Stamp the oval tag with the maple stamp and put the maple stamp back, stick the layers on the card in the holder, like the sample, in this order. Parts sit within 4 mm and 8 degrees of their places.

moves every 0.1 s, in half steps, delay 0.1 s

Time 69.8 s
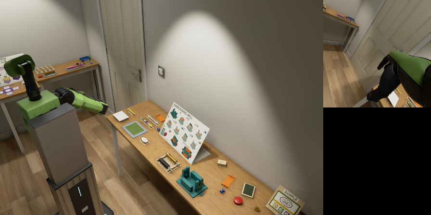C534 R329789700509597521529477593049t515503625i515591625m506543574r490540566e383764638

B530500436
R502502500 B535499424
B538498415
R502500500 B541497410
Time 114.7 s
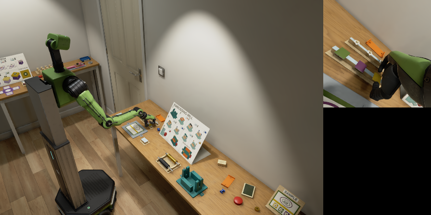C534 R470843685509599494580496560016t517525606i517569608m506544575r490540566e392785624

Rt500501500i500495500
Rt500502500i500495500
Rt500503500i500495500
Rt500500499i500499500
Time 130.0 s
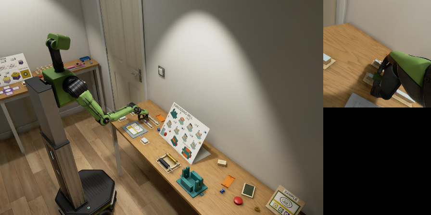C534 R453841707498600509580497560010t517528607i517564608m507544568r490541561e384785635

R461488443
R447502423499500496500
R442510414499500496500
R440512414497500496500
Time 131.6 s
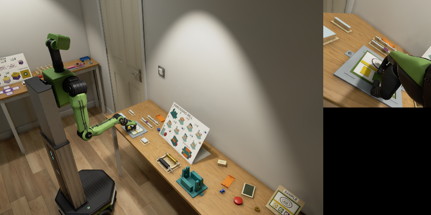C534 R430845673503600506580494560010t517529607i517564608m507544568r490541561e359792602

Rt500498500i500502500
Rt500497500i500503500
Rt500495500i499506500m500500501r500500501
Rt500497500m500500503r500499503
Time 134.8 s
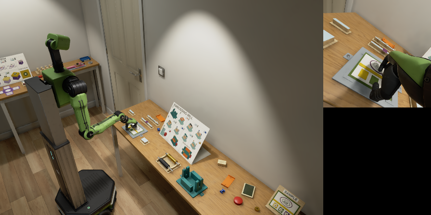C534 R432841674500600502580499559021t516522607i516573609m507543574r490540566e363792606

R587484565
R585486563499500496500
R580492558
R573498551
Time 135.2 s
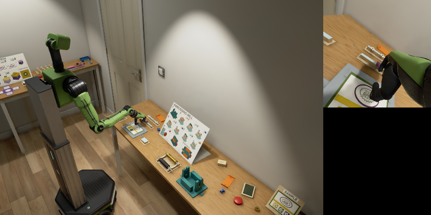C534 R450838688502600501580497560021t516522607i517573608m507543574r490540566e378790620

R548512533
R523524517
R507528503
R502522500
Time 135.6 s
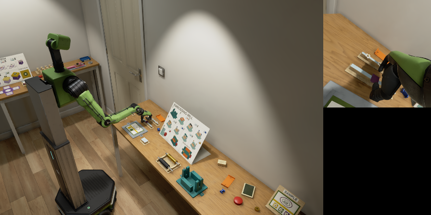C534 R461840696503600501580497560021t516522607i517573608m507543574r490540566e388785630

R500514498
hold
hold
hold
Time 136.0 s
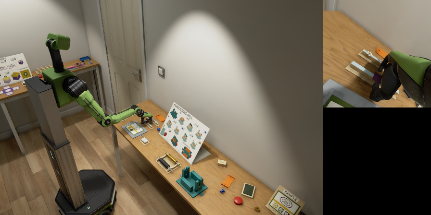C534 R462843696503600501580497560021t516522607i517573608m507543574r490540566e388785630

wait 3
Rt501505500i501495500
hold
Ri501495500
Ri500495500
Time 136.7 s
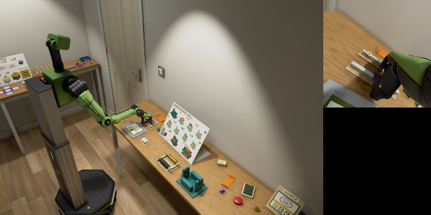C534 R461843696503600502580497560016t517525607i517569608m507543574r490540566e388785630

Ri500495500
Rt500502500i500495500
Rt500503500i500495500
Rt500500499i500499499
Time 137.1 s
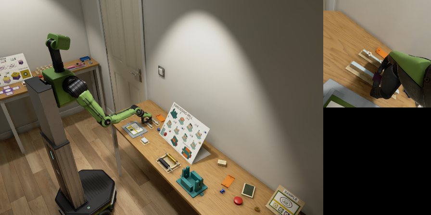C534 R462843696503600502580497560011t517527607i518564608m507543574r490540566e388785630

R500500498t500501498i500497498m500500499r500500499
Rm500500497r500500497
Rt500503499
Ri501497499m500500497r500500497
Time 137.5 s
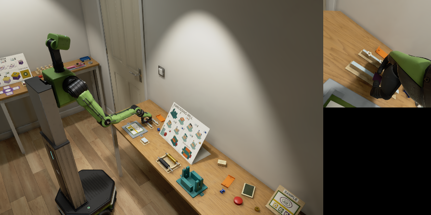C534 R462843696503600501580497560011t517527606i518563608m507543573r490540565e388785630

Rm500500497r500501498
Rr500501498
hold
R500494500
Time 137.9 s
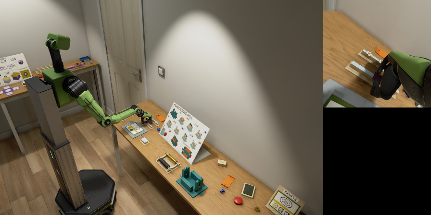C534 R462843696503600501580497559010t518528607i518564608m507543569r490541562e388785630

R498486500
R493478495
R485472484500500498500
R470480464
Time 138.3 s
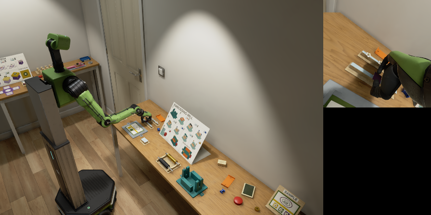C534 R461840696503600501580497559010t518529607i518564609m507543569r490541561e388786629

R450496441502502498500
R435508425502502498500
R431512420500500498500
R433512422500500498500
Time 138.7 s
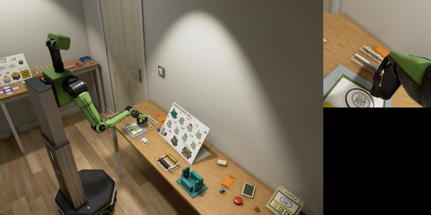C534 R452839684505600502581495559010t518529607i518564609m507543569r490541561e378790617

R433514424500500498500
R443516436
R463520457498498500500
R480520479
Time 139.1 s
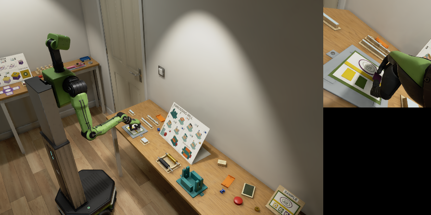C534 R438841668507600502581493559010t518529607i518564609m507543569r490541561e365791599

R493518493
R500512500
hold
hold
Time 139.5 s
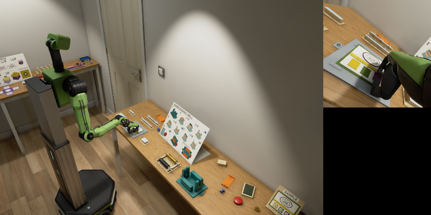C534 R436845665507600501580494559010t518529607i518564609m507543569r490541561e363791597

hold
Rt500501500i500498499
Rt501500500i500499500
Rt500498500i500502500
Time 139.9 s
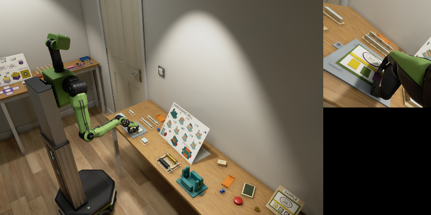C534 R436845666507600501580494559010t518529607i518564609m507543569r490541561e363791597

Rt499497501i500503500
Rt499495500i500505500
Rt499496500i499505500m500500501r500500501
Ri499503499m500500503r500499503
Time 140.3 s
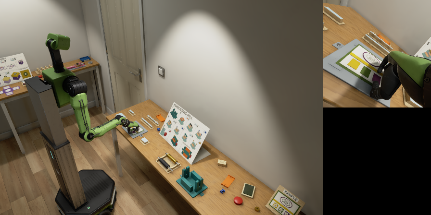C534 R436845666507600501580494559016t517524607i518568609m507543569r490541561e363791597

Rm500500504r500499504
Rt500501499m500500504
Rr500500502
hold
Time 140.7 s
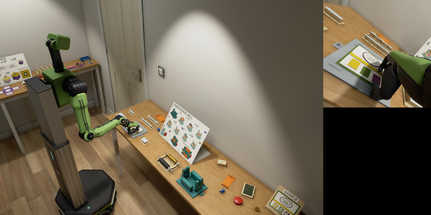C534 R436845666507600501580494559018t517523606i517570608m507543573r490540565e363791597

hold
hold
R498498498t500502500i500497500
R496496499t500505500i500495500
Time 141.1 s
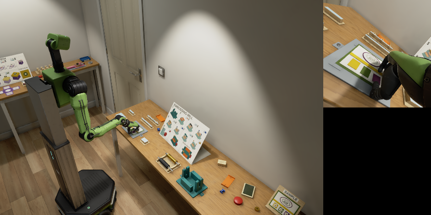C534 R436845666507600501580494559017t517524606i517570608m507543574r490540566e363791597

R496496499i501495500
R496496499i501495500
R495498497i501495500
R495500497t500502500
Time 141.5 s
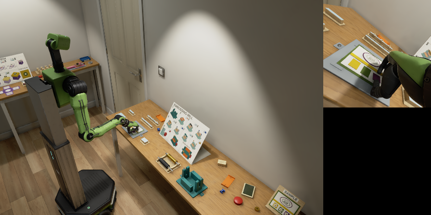C534 R435844665507600501580494559009t517529606i518563608m507543574r490540566e363791596

Rt501502500i500498500
R498500500t501503500
R498504500t500501499i500498499
R498508500t500502500i499500500
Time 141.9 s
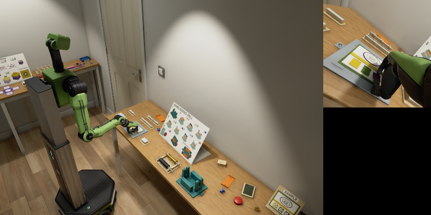C534 R434844665507600501580494559005t518532606i518561608m507543574r490540566e362791596

R500510500t500501500i500498500
R500508500t500501501i500501501
Rt500501500
R500504500500500500500
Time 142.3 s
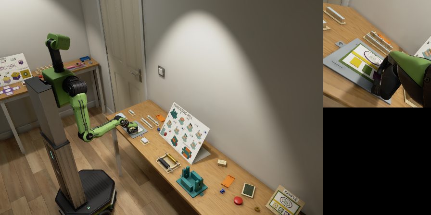C534 R434845665507600501580494559004t518532606i518560607m507543574r490540566e362791596

Rt500501500
hold
Rt500497500i499506501
R498506498t499494501i498509501
Ri498510501
R495504495t500497500
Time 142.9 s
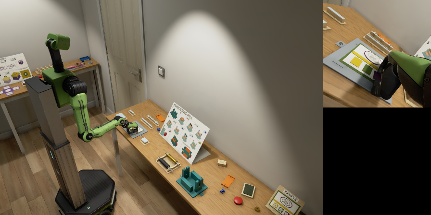C534 R434846665507600502580494559010t517529607i518565607m507543574r490540566e362791596

R495504495i499505501
Ri499503501
R498504498i499502502
Ri499501502
Ri500500502
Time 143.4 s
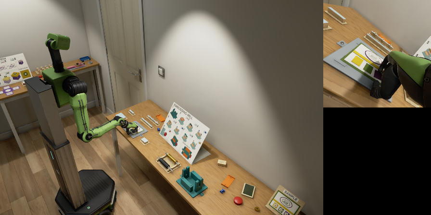C534 R433846664507600502580493560014t517527606i517570607m507543574r490540566e361791595

R500504498i500499502
hold
Ri500499501
R498508498i500498501
R497510496
R497510496i500498501
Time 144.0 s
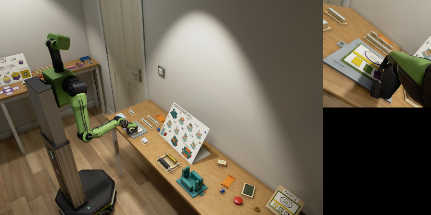C534 R434846664507600502580493560014t518527606i517568608m507543574r490540566e361791595

R497510496
Ri500498501
hold
R497508496i500498501
R497502496
R497494496
R497488496i500498500
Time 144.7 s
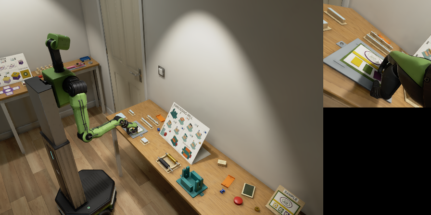C534 R434845664507600502580493559013t517527606i517567608m507543574r490540566e361791595

R500484498
R500488500i500500499
Ri500501499
R500500500502500500500
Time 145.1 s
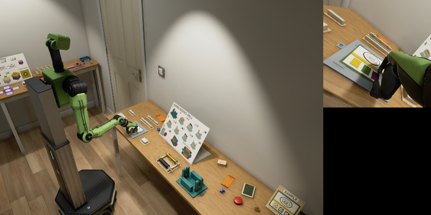C534 R433843664507600501580494559012t517527606i517565608m507543574r490540566e361791594

R500500500
R500500500500500500500
R500498500t499497500i499504500
R500494500
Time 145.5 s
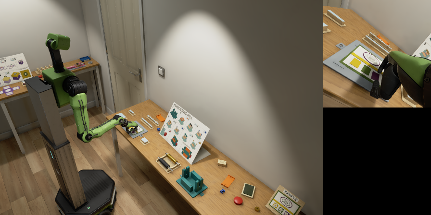C534 R433843664507600502580493559013t517527606i517566608m507543574r490540566e361791594

R498492500i500503500
R494492499498500502500t500499500
R487494496497502505500
R487504496495502507500
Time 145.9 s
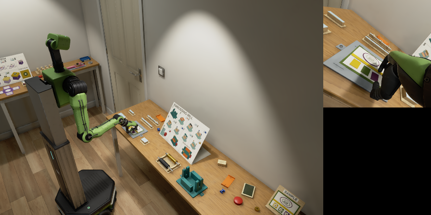C534 R433841664506600501580494559017t517524606i517570608m507543574r490540566e361791594

R491512497495500507500
R496518499
R498522500498500502500
R498520500
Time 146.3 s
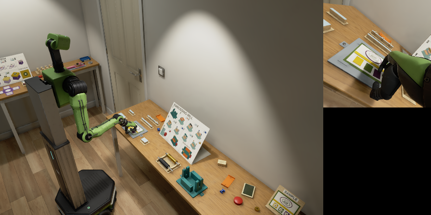C534 R431843663502600498581499559017t517524606i517570608m507543574r490540566e360791595

R500514500
hold
hold
Ri499501502
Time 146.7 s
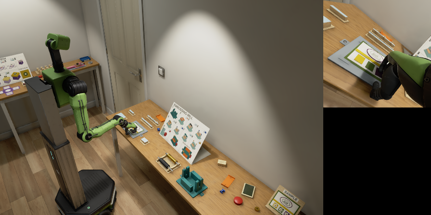C534 R431846663502600498581499559017t517524606i517569606m507543574r490540566e360791596

R498508498498500502500
R498504498t501504500i500498502
R500494500t501505500i500497502
R503482506i500496501
R519472527502502500500i500496500
R534472551504502499500t500501500
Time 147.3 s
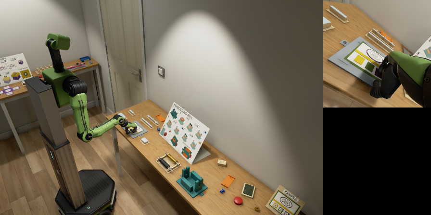C534 R431844663502600498581500559011t518528606i517567608m507543574r490540566e361791596

R547480569504502501500t500499499i501498499m500500499r500500499
R553486579505502503500t500501500i500499500m499500500r500500501
R556490582505500503500t500500499i500498500r501500500
R556490582504500501500t500501500i500498500m500500498r500500498
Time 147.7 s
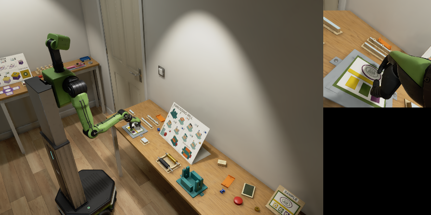C534 R440840677500600501582499557009t518529606i518564607m506543573r490540565e369792609

R556488582504500501500i500501500m500500501r500500501
R555488580504500501500t500500501i500501500r500500501
R558490582504498501500
R556490582504498501500
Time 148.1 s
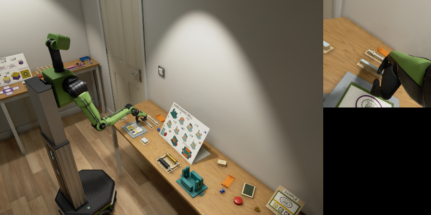C534 R452838694498600504582499558008t518530606i518564608m506543574r490540566e381789626

R553490579502498502500
R550494571502498502500
R537504557502498500500
R524518537
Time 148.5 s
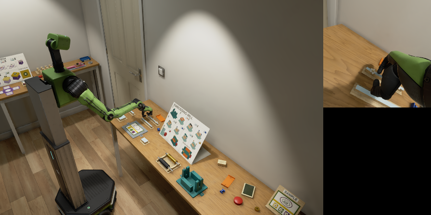C534 R463836711497600506581499559009t518530607i518564608m506543574r490540566e394779642

R513524518
R505524505502500498500
R500520500
R500516498
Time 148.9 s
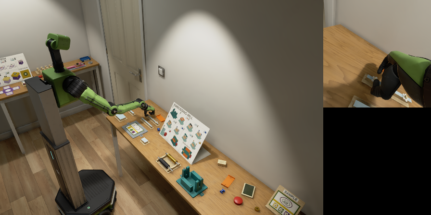C534 R467840717497600507580499560009t518530607i518564608m506543574r490540566e399773648

R500508500
hold
hold
Rt500504500i500496500
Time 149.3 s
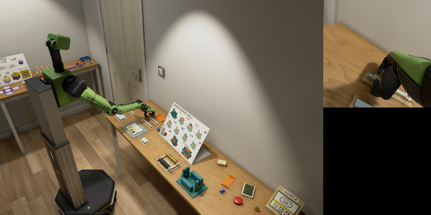C534 R466843717497600507580498560009t518530607i518564608m506543574r490540566e399773649

Rt500505500i500495500
hold
Ri501495500
Rt500501500i501495500
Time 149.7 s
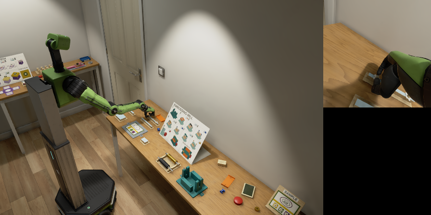C534 R466842717497600507580498560002t518534607i518560608m506543574r490540566e399773649

Rt500502500i501495500
Rt500502500i500495500
Rt500503500i500499500
Rt500501500
Rt500501498i500497498m500500499r500500499
